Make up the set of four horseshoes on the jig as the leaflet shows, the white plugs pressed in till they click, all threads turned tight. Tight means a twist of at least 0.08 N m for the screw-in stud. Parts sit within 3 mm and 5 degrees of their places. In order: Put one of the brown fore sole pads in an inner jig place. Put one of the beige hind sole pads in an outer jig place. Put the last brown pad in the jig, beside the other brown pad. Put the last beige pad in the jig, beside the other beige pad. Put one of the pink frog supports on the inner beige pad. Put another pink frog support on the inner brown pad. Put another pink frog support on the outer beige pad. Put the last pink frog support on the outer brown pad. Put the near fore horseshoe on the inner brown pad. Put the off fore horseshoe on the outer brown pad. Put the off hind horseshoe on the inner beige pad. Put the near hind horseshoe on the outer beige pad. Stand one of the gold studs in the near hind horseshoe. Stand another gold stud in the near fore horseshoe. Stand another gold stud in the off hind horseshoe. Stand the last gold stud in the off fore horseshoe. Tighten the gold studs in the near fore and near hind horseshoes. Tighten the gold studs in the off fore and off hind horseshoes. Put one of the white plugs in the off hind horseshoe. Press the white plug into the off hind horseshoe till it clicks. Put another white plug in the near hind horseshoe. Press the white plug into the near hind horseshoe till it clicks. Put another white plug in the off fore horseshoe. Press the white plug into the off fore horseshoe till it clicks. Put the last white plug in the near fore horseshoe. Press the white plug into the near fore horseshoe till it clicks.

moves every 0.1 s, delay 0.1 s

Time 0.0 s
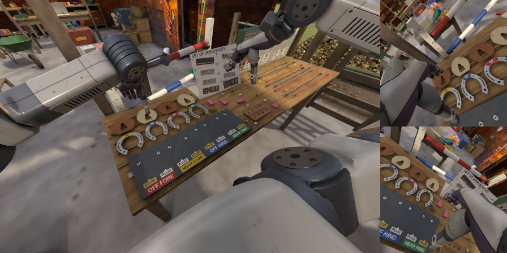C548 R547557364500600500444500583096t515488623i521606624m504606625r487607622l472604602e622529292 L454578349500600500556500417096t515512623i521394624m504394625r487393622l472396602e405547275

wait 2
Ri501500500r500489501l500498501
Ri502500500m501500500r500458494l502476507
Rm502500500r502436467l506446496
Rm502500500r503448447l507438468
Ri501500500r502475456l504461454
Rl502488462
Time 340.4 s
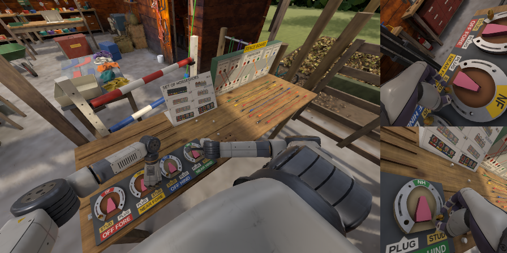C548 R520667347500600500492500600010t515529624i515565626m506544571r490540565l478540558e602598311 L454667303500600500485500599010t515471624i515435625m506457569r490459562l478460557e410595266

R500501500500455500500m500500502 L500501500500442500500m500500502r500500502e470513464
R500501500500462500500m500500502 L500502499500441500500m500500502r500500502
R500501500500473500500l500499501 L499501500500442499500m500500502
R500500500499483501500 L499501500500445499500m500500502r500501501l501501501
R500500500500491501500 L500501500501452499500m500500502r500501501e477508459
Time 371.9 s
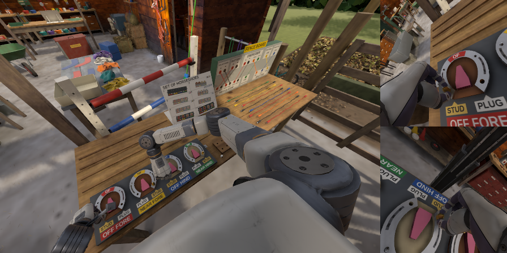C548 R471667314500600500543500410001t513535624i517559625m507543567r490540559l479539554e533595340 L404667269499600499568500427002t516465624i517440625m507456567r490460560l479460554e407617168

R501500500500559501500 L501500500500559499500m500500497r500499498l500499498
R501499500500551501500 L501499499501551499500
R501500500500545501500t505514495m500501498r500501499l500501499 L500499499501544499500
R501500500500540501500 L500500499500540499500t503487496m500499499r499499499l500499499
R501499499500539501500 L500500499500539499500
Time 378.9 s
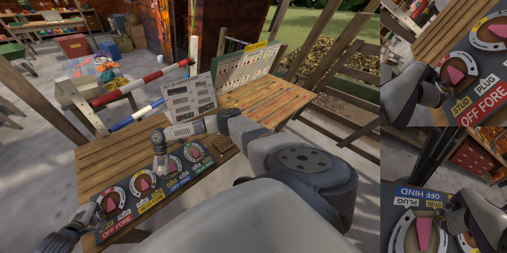C548 R471667314500600500500500400003t514534624i516558625m507545563r490543556l478542551e542595341 L404667269499600499530499405002t515465624i516441626m506455562r490457556l478458551e396607166

R500500501500549501500 L500500500501548498500
R500500501500544501500 L500500500501543499500e471466521
R500500501500542501500 L500500500500542499500e475473526
R500500501500541501500 L499500500500541500500
R500500500500541501500e532512483 L499500500500541500500
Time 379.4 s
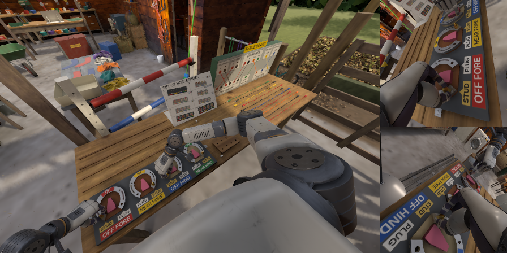C548 R471667314501600500429500430002t515534624i516559625m507545563r490543556l478542551e562595338 L404667269499600500454500411002t516465625i516441626m506455562r490457556l478458551e378586174

R500500500500545501500e533530468 L501499500500546499500
R500500500501550500500e532545452 L502499500500551499500
R501500500501553499500e523547447 L502499500500554499500
R501500500501556500500 L501500501500556500500
R500500500501559500500 L501500501500559500500
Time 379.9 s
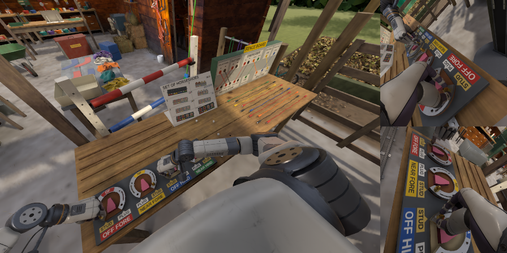C548 R471667314501600500400501501002t515534624i516559625m507545563r490543556l478542551e576609323 L404667269500600500404500471002t516465625i516441626m506455562r490457556l478458551e376590187

R500500500501561500500 L501499500500560500500
R500500500501562500500 L500499500499562500500e502506552
R500500500501562500500 L500500500499562501500
R500500500501562500500t502507498i501493498e451535440 L500500500499562501500t500493498i501508498
R500500499500562499500t499500500i500501500 L500500500500561501500t500501500i500501500
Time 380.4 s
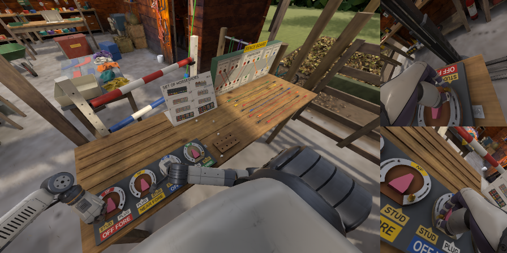C548 R471667314500600499448500585003t516534624i516558625m507545563r490543556l478542551e569630294 L404667269500600500424500565002t516465625i516441626m506455562r490457556l478458551e376594211

R500500499500550499500t500498500i500502500 L500499500500549501500t500502500i500498500
R499500498500527499500t499497500i499505500 L500499501500527501500t500504500i500496500
R499500498501509499500t500496500 Lt499506499i499494499m500500502r500501502l500501501
Lm500501507r500503504l501503503
Ri500502500m500498503r500498503l500499503 L501501500499500500500t499503500i500498500m500501505r500501505l500501504
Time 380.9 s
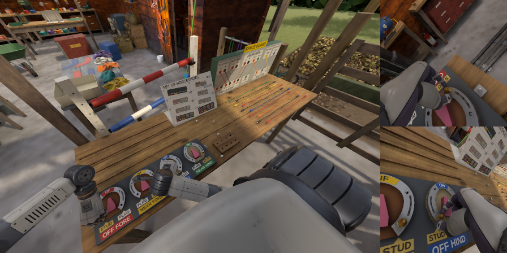C548 R471667314500600500501500600009t515529624i516563625m507545563r490543556l478542551e552638277 L404667269500600500470500595010t516471624i515436625m506455563r490458557l478459551e378594221

Ri500502500m500498505r500497504 Lt499500500m500501507r500501503l501501503
Rm500499507r500498507l501498506 Li500501500m500500505r500499504l500499504
Ri499501500m500500504l500499504 L500500500m500500505l501501504
Rr500499503l500500503 Lr500499503l501501504
R500500501500487500500m500500502r500500502l500500502e513496513 L500500500501488500500m500500502r500500502
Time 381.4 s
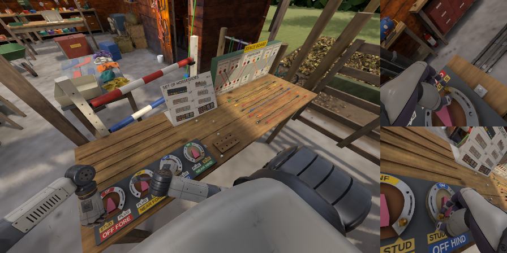C548 R471667314500600500501500600011t515528624i515565625m507543569r490540563l478540557e551638277 L404667269500600499470501595011t515472624i515434625m507457573r490458563l479461558e378594222

R500500501500466500500r500500502 L500500500501466500500
R500500501500447500500m500500502r500500502 L500500499500448500500r500501501
R500500500499440500500m500500502r500500502l501500501e552472556 L500500499500440500500r500501501e494499463
R500499499499438500500m500500502 L500500500500439500500
R500499500499438500500m500500502 L500500500500439500500r500501501
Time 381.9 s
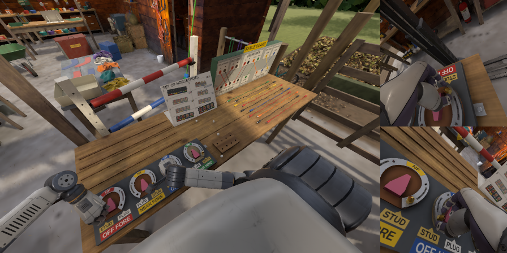C548 R471667314501600500430501571010t515528624i515565625m507543572r490540566l479540559e570629298 L404667269499600500411499546011t515472624i515434625m507457574r490459565l479461559e376594208

R500499499499438501500m499501502l500499501 L500500500500439499500
R500499500499439501500 L499500499501439499500
R501499500499440501500 L499499499501440500500e499483449
R500499501499443501500m500500501 L500499499501443500500
R500499501499447501500e478463543 L501500500501447500500
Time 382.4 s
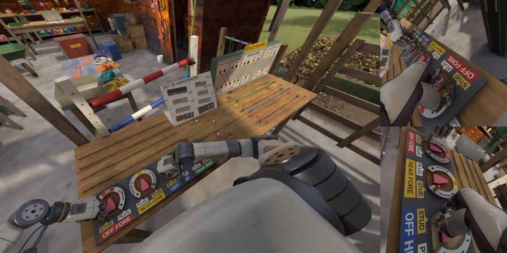C548 R471667314501600501401501488011t515528624i515566625m506543574r490540566l478539560e576611320 L404667269500600499409499459011t515472624i515434625m507457574r490460566l479461559e376591189

R499498501499452501500e472466538 L501500500501452500500
R500499501499457500500e470474530 L501500500501457500500e504491475
R500499501499459500500 L501500500501460500500e510503476
R499500500499459500500 L502500500501460500500e519518474
R499499500499459500500 L501499499500460500500e524526475
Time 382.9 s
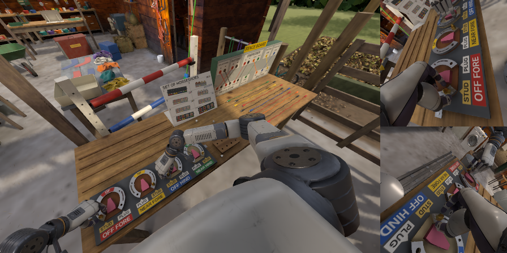C548 R471667314500600501436501423011t515528624i515565625m506543574r490540566l478539560e564598336 L404667269500600500462500408011t515472624i515434625m507457574r490460566l479461559e378586175

R499500499500458500500 L500500499500458500500
R500500500500451500500 L500500501500451500500
R500500500500444500500 L499500502500443501500
R499500501500440499500 L499500501500438501500
R499500500500438499500e444491500 L499500500500437501500
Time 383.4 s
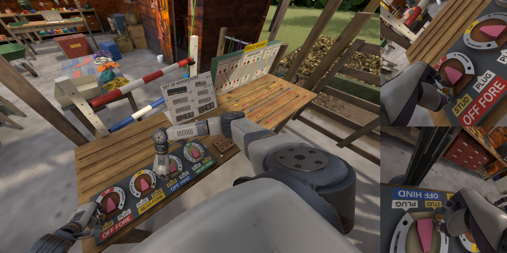C548 R471667314499600500521500402011t515528624i515565625m506543574r490540566l478539560e540597339 L404667269501600500549500413011t515472624i515434625m507457574r490460566l479461559e399609166

R500500500501438500500 L500500499500438501500
R500500501501438500500t500505500i500495500 L500500500499438501500t500496500i500505500
R500500501501439500500e460487496 L501500500499438500500
R499500500501444499500t500505500i501495500e462478499 L502500501499444500500t500496500i501505500
R500500500501463499500t500505500i500499500 L503500501499463500500t500496500i501505500
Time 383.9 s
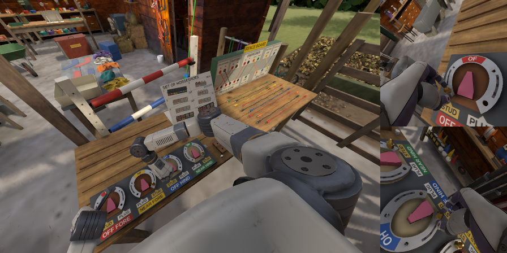C548 R471667314499600500591501458005t515532625i515563626m506543574r490540566l478539560e522593338 L403667268500600501599500487006t515469624i515438625m507457574r490460566l479461559e424631179

Rt500505500 Lt500496500i501505500
Rt500505500 Lt500496500i500501500
Rt501504498i501494498m500500499 Lt500498499i500505498
Rt501508497i502488497m500500497r500500497l501501498 Lt501493497i501510496m500500498r500500498l500499499
Rt501513495i503483495 Lt501488496i502516495m500500497r500500497l501500497
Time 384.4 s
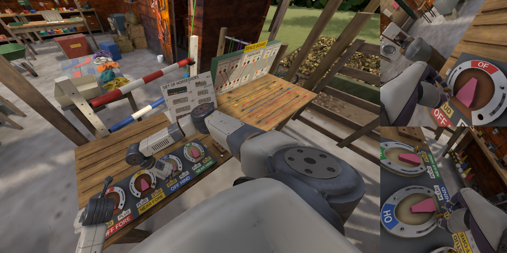C548 R471667314500600500598500479002t515535624i516561625m506543573r490540566l479539559e516589338 L404667268500600500600500509003t515466624i516440626m507456574r490460566l479461559e433636189

R500500500500505500500i502485495m500500497r500500497l501501497 L500500501500505500500t501487496m500500497
R500500500500525500500t501514495m500500497r500500497l501500497e511503502 L500500501500525500500m500500497r500500497l501500497e477488476
R500501500500546501500m500500497r500500497 L500500500500546500500m500500497r500500497l501500497
R500501500499559501500m500500497r500500497l500500498 L500501500500559500500t502487496i503514495m500500497
R500500500499561500500t503514495m500500497r500500497l500500498e541509506 L500501500500561500500m500500497r500500497l500500498e437452453
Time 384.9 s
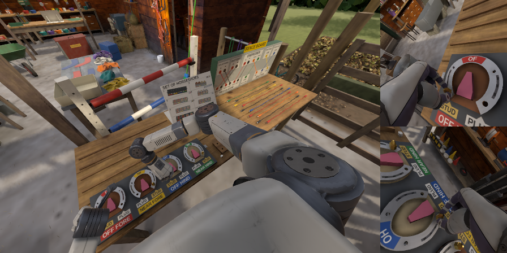C548 R471667314500600501582501443001t514535624i516559625m506544569r490540561l479540555e520590339 L404667269500600500595500470002t515466624i516442626m507456569r490460561l480461555e425632181

R500500501499561500500 L501500500500562500500
R500500501500561500500m500500497r500501497l500501498 L501500500500562499500m500500497r500499497l500499498
R500501500500561501500 L502501500500562498500
R501500500500560501500m500500497l500501498e555502499 L502501500500560498500m500500497
R501500500500553501500 L501500499501553499500m500499498r499499498l500499499
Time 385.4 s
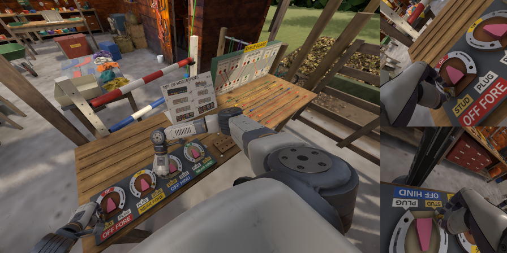C548 R471667314500600501494501400001t514535624i516559625m506544565r490541558l479541553e543594341 L404667269499600499523499403002t514465624i517441626m507456565r491459558l479460552e395605166

R501500500500546501500m500501498r500501499l500501499 L501500499501546499500
R501500500500543501500 L501501499500543499500e471467524
R501500500500542501500 L500501500500542499500e476475527
R500500500500541500500r499501499e531506489 L499501500500541499500t504488496m500500499r500498499l500499499
R500500499500542500500e531519479 L500501499500543499500
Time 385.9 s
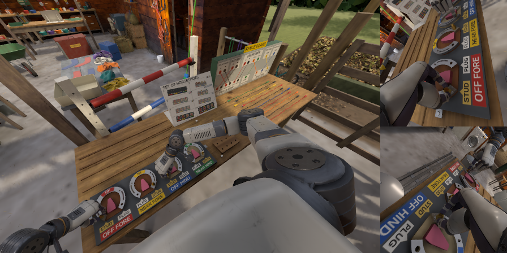C548 R471667314500600501427501432001t514535624i516560625m506545563r490542557l478542551e563594339 L404667269499600500450500413002t514465624i517441626m507455563r490459556l479459551e378586175

R500500498500546500500e533535464 L501500499500547499500
R500500499500550501500e530545453 L501500500500551499500
R500501499500555500500 L501500500500555500500
R500501500500557500500 L501500500500557500500
R500500500500560500500 L500500500500559500500
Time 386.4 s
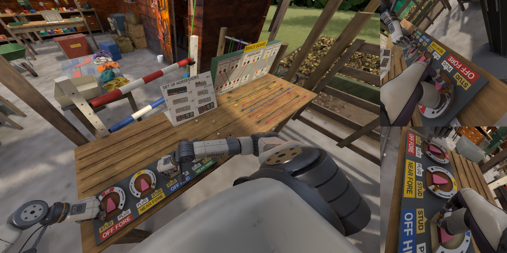C548 R471667314501600500401501516001t514535624i516559625m506545563r490542556l478542551e577613318 L404667269500600501401500487003t515466624i517442626m507455563r490457556l478458551e376592193

R500501500501561500500t504514496i502487496r500501500 L500500500499560500500e502508552
R500501500501562500500 L500500500499562501500t503486496i501513495
R500501500501563499500t504513496i502489496 L500500500499562501500t503488497i501511496
R500501500500563499500t501506498i501496498 L500500500500562500500t500495499i500505499
R500501499500561499500t499500500i500501500r500499500 L499500500500560500500t499501500i501499500
